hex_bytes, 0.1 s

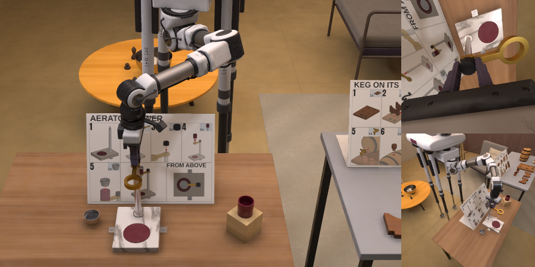R -173 1062 1338, 0 100 0, -4 0 -100, 28. Base. Camera 1314, 1 59 81, 100 -2 0

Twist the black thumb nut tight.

7FE8058007FA7FF88AFF6800800800
